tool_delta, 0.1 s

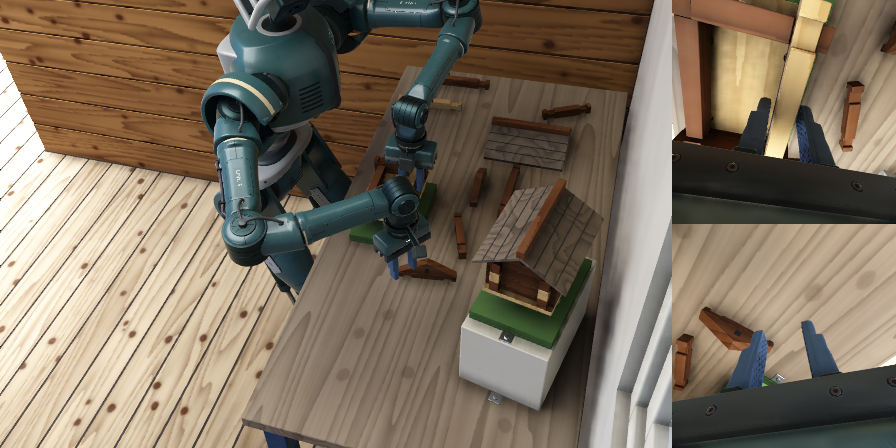R 37 1240 1080, 1 100 0, -83 1 -56, 36. L 72 1245 1343, 0 100 0, 95 0 -32, 28. Base. Camera 1359, -6 71 70, 100 8 0

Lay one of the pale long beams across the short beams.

R500500500 L500500500500500500504 B500500500
